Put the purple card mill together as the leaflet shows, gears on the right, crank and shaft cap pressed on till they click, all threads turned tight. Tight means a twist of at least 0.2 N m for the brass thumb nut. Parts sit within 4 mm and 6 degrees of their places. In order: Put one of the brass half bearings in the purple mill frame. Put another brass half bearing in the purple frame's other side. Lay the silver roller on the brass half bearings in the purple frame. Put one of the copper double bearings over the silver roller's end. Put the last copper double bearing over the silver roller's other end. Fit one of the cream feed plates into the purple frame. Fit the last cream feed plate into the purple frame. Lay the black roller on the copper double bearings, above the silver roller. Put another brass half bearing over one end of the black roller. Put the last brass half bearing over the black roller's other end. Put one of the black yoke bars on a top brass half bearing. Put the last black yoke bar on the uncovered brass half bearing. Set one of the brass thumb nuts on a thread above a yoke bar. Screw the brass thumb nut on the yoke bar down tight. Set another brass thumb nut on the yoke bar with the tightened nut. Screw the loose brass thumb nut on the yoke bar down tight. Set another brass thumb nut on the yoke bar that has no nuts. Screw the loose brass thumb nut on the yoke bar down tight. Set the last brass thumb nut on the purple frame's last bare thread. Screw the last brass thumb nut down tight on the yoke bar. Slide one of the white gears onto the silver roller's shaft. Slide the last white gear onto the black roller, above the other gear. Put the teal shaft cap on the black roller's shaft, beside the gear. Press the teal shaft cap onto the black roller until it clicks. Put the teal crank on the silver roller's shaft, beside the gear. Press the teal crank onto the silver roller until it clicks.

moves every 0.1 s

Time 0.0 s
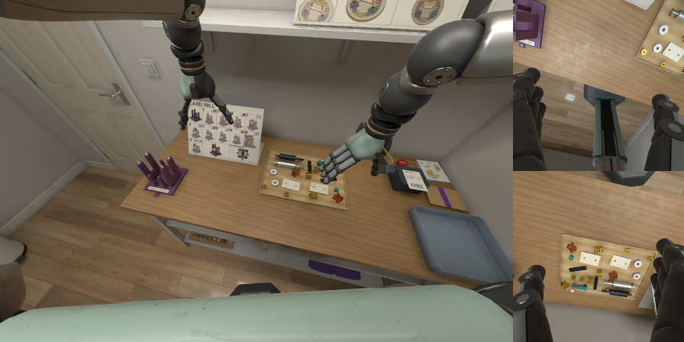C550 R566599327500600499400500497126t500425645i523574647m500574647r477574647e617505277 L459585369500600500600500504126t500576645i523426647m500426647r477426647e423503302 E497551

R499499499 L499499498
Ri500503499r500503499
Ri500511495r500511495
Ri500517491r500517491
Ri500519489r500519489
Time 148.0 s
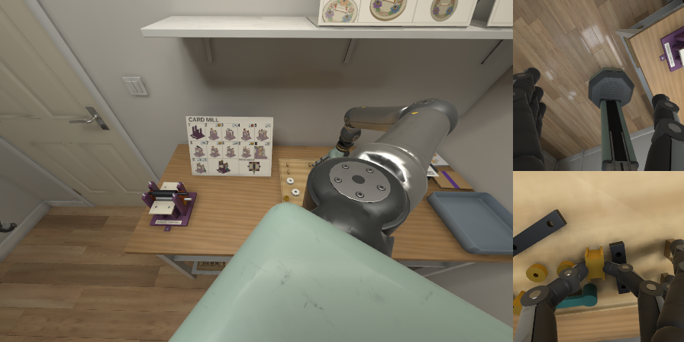C547 R596669401497600501401497511015t500479644i523584642m500512646r477587641e596557336 L360586273500600499560500580126t500576645i523426647m500426647r477426647e392503205 E446548

Ri500494503
R500492499
R500481498e505499495
R491476496
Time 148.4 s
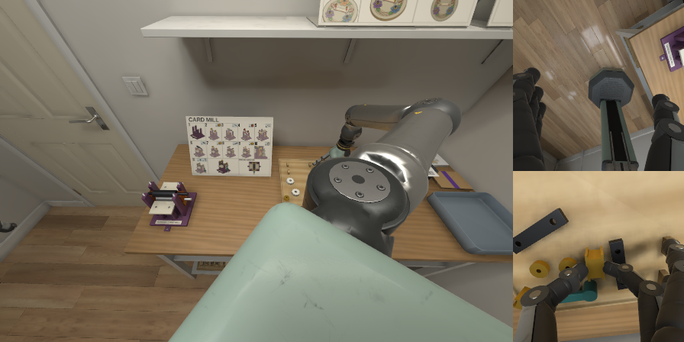C547 R596666401497600501401497511015t500479644i523579645m500512646r477587642e597557335 L360586273500600499560500580126t500576645i523426647m500426647r477426647e392503204 E446548

R477478493
R462484489
R449490486
R441493485500499501500
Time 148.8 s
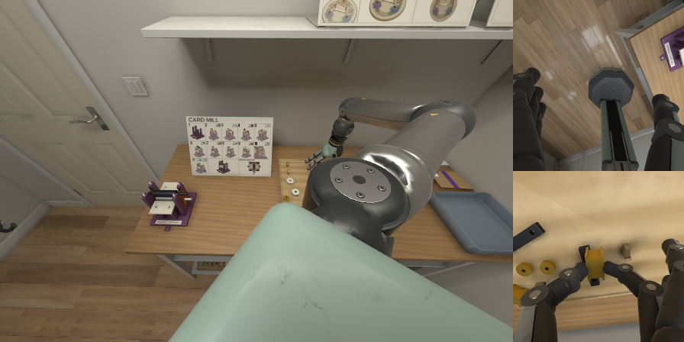C547 R580659398497600501401497511015t500479644i523579645m500512646r477587642e600556332 L360586273500600499560500580126t500576645i523426647m500426647r477426647e392503205 E446548

R439494484e496505506
R441494483e493506511
R442494484500499500500e488504515
R441494484
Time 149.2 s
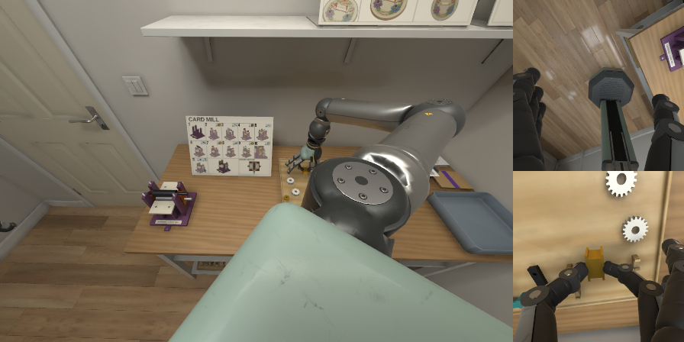C547 R554656391497600501401497510015t500479644i523579645m500512646r477587642e597557335 L360586273500600499560500580126t500576645i523426647m500426647r477426647e392503205 E446548

R441494484500499501500
R441494483
R440494483
R441493483499499501500
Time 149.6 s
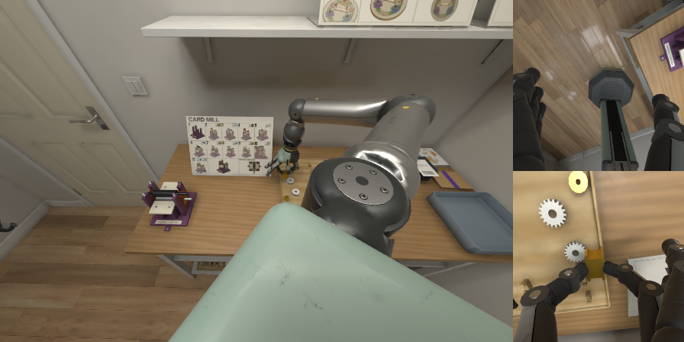C547 R528654385497600501400497509015t500479644i523579645m500512646r477587642e588557345 L360586273500600499560500580126t500576645i523426647m500426647r477426647e392503205 E446548

R441492483
R442490484500499501500
R441487484
R442485484500499500500
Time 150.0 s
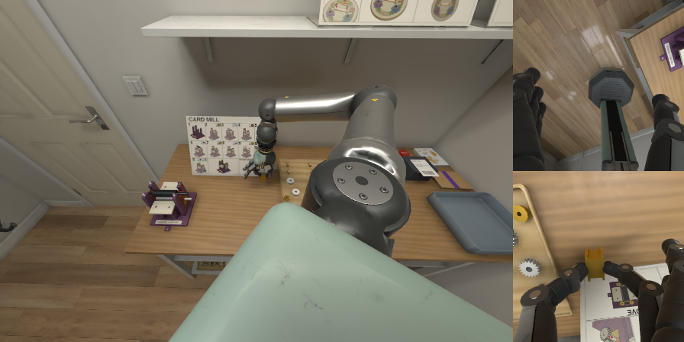C547 R503650378496600501400496508015t500479644i523579645m500512646r477587642e572557357 L361586273500600499560500580126t500576645i523426647m500426647r477426647e392503205 E446548

R443483483e450494523 Le500500503
R444481484e449491519
R444479484500499501500e448488516 Le500501502
R445480483e445481511
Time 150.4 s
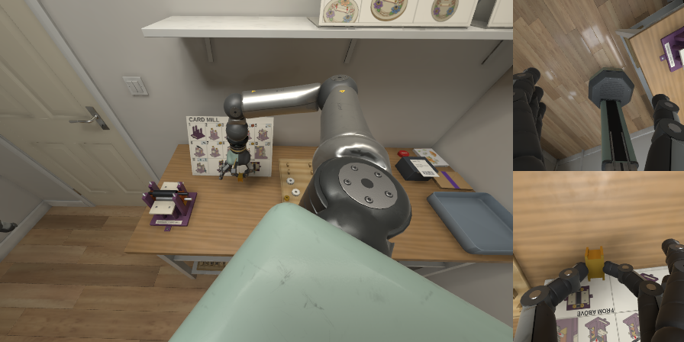C547 R481644372497600501400497507015t500479644i523579645m500512646r477587642e551554365 L361586273500600499560500580126t500576645i523426647m500426647r477426647e393503204 E446548

R444478484500499501500e443470507
R445478484e440466501
R444478485500499500500e440472497
R446479485e442475492
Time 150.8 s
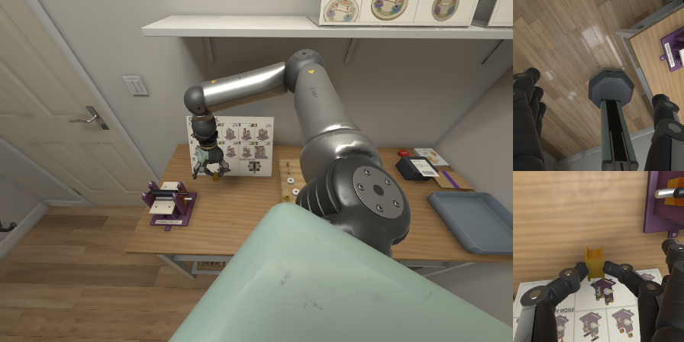C547 R456635366497600501400497505015t500479644i523579645m500512646r477587642e526541366 L361586273500600499560500580126t500576645i523426647m500426647r477426647e393502204 E446548

R444478484500499501500e443478488
R444479484500499501500e445485485
R444481484e443491481
R444486484500499500500
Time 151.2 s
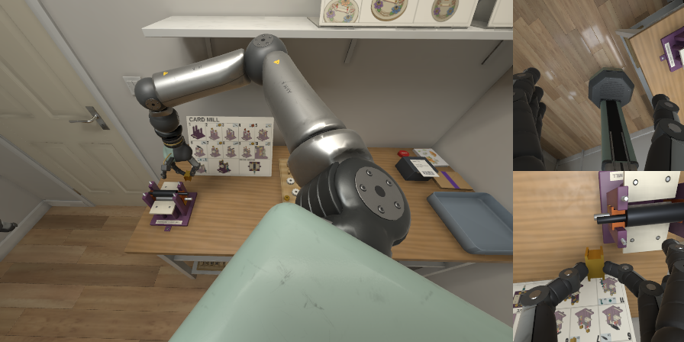C547 R428626359497600500400497504015t500479644i523579645m500512646r477587642e502533360 L361586273500600499560500580126t500576645i523426647m500426647r477426647e393502204 E446548

R444492484
R443496483500499501500
R444500484500499501500
R452502486
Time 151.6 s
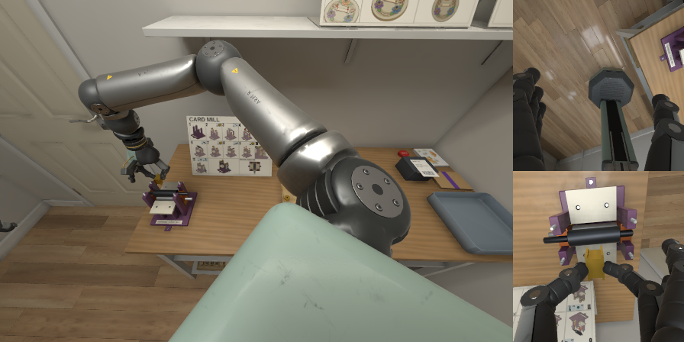C547 R404624353497600500400497503015t500479644i523579645m500512646r477587642e478535347 L361586273500600499560500580126t500576645i523426647m500426647r477426647e393502204 E446548

R463502489501499501500
R479500494
R493499498
hold
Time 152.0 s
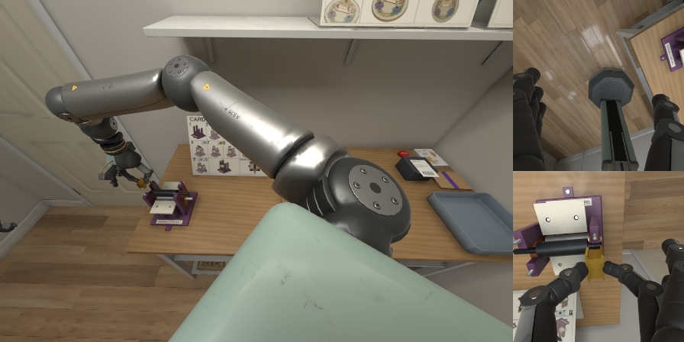C547 R392625350497600500400497502015t500479644i523579645m500512646r477587642e468538338 L361586273500600500560500580126t500576645i523426647m500426647r477426647e394502205 E446548

hold
hold
hold
hold
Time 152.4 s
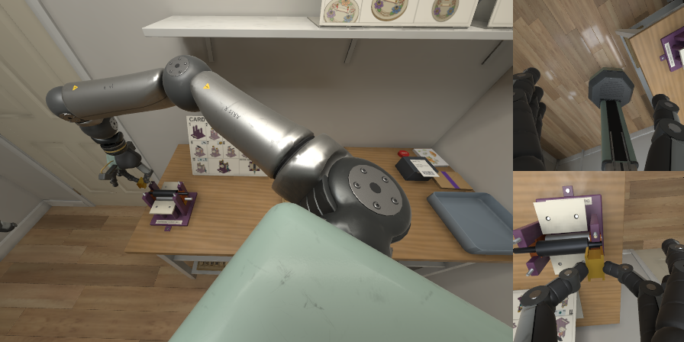C547 R392625350496600500400496502015t500479644i523579645m500512646r477587642e468538338 L361586273500600500560500580126t500576645i523426647m500426647r477426647e393502204 E446548

R503500499
hold
hold
hold
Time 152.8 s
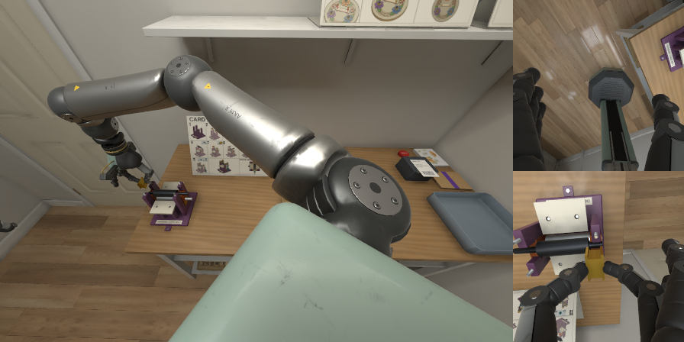C547 R393625350496600500400496502015t500479644i523579645m500512646r477587642e468538339 L361586273500600500560500580126t500576645i523426647m500426647r477426647e393502204 E446548

hold
R501505500500500499500t500517493i500499500m500476488
R500512500
R500514500500500499500
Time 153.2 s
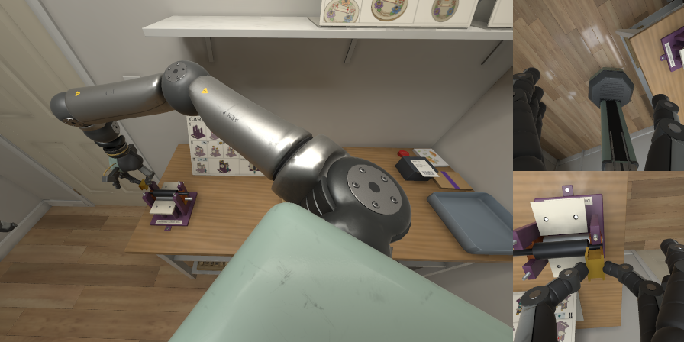C547 R392629350497600500400497502015t500479644i523578645m500512646r477587642e467540338 L361586273500600500560500580126t500576645i523426647m500426647r477426647e393502204 E446548

R500512500
R501506499
R502501499501501500500
hold
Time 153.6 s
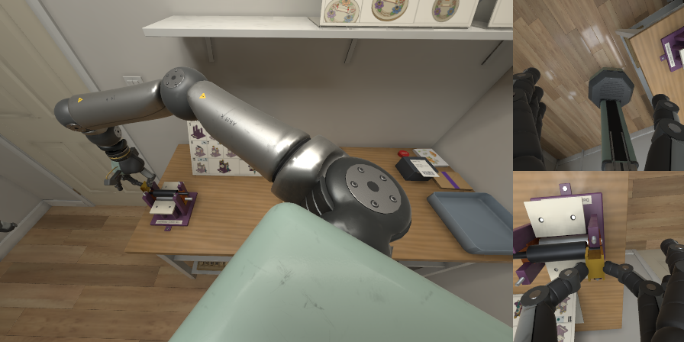C547 R392631351498600501400498503015t500479644i523578645m500512646r477587642e465542337 L361586273500600500560500580126t500576645i523426647m500426647r477426647e393502204 E446548

R502498499500500500500
hold
hold
R502501500
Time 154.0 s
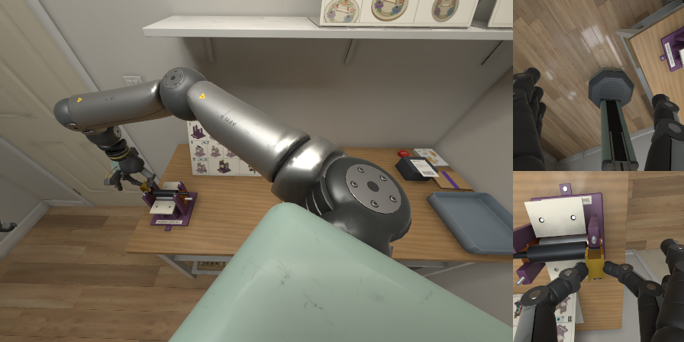C547 R392631351498600501400498503015t500479644i523578645m500512646r477587642e465542337 L361586273500600500560500580126t500576645i523426647m500426647r477426647e393502204 E446548

R501503500
R502504499499500501500
R502505499
R502508500e496503496
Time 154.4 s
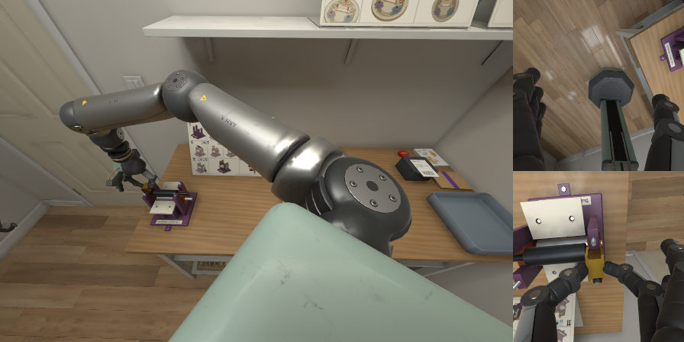C547 R392634351497600500400497503015t500479644i523578645m500512646r477587642e465543338 L361586273500600500560500580126t500576645i523426647m500426647r477426647e393502204 E446548

R502511499e494506494
R502510499
R502509499
hold
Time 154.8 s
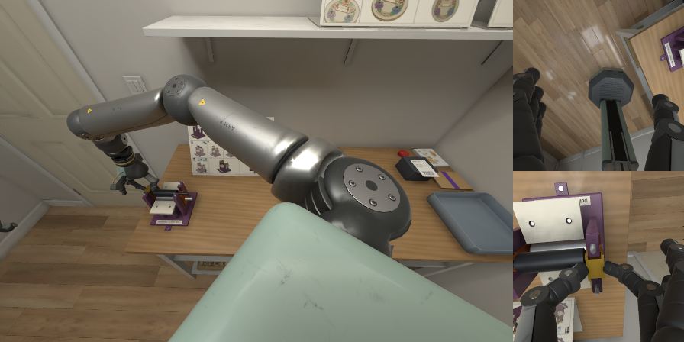C547 R392639351497600500400497503015t500479644i523578645m500512646r477587642e465545337 L361586273500600500560500580126t500576645i523426647m500426647r477426647e393502204 E446548

hold
R502499499
hold
Rt500513496m500481492
Rt500504499m500493498r500501500
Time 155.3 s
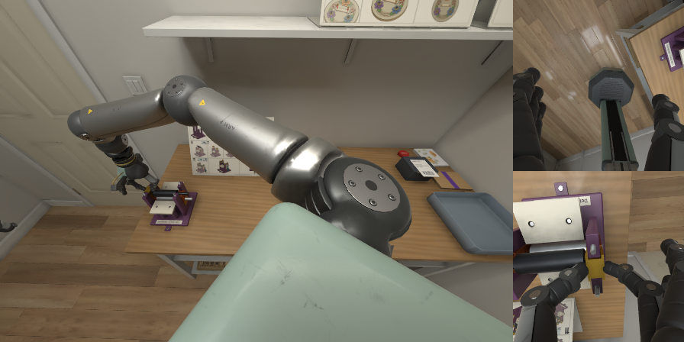C547 R392639351497600500400497503015t500479644i523578645m500512646r477587642e465546337 L361586273500600500560500580126t500576645i523426647m500426647r477426647e393502204 E446548

Rt500499500m500500499
Rm500500499
Rm500500499
Rt500499500m500500499
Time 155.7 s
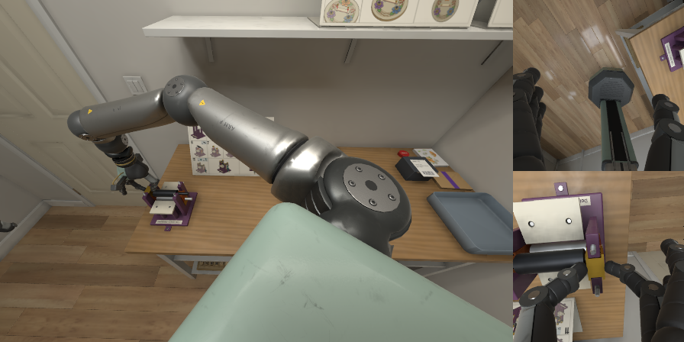C547 R392639351497600500400497503019t500478645i523578645m500514646r477587641e465546337 L361586273500600500560500580126t500576645i523426647m500426647r477426647e393502204 E446548

R502497499t500497500i500502499m500503500r500501500
R502486499t500492500i500509495m500509500r500505497
R504475500i500514493m500511500r500510493
R515470504500498500500t500495500i500518489m500508500r500506496
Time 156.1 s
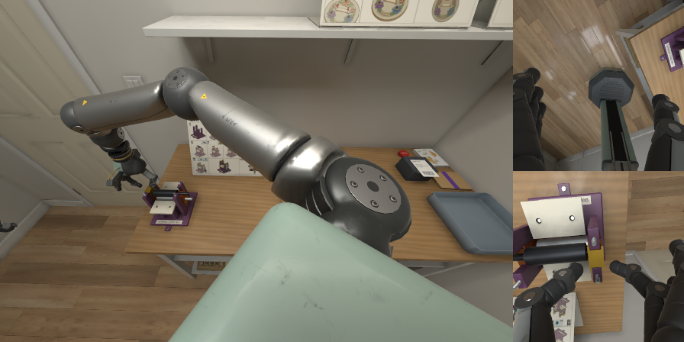C547 R393632351497600500400497502033t500471645i523588640m500523646r477593637e466542338 L361586273500600500560500580126t500576645i523426647m500426647r477426647e394502204 E446548

R529472508500496500500t500499500i500514491r500509492
R545481514500495500500t500501500i500511492r500507494
R556491516500494500500t500503500i500507494r500507494e547487534
R560499517500493500500e550491531
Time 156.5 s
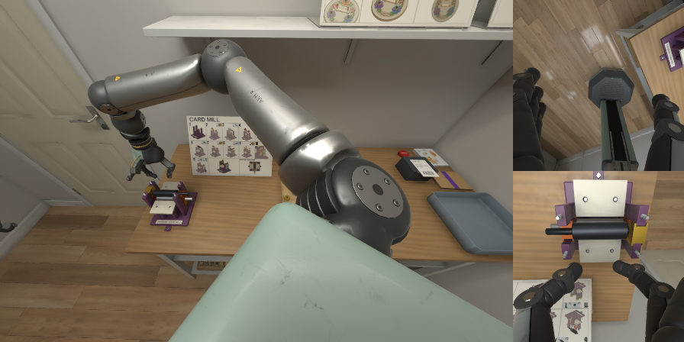C547 R412625357497600500400497494035t500472645i523601631m500525646r477601630e484534351 L361586273500600500560500580126t500576645i523426647m500426647r477426647e393502204 E446548

R560503515499493499500i500502498
R559509512499493499500r500501499
R557513510500493500500
R558516510500494500500
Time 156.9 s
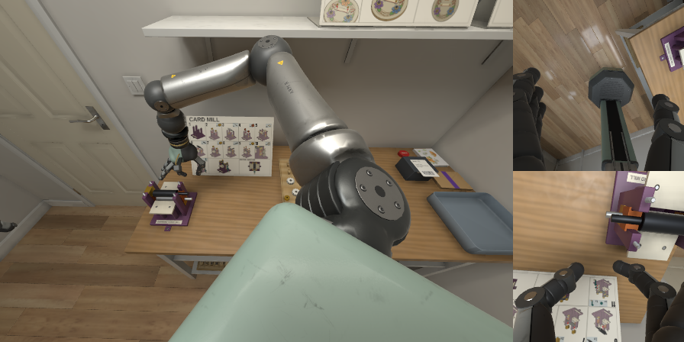C547 R438630363496600500402496483034t500473645i523602629m500525646r477602629e508535362 L361586273500600500560500580126t500576645i523426647m500426647r477426647e393502204 E446548

R558517510500494499500e549508512
R557518509500493499500e546509508
R557519508500493499500e547511505
R557519508500494500500
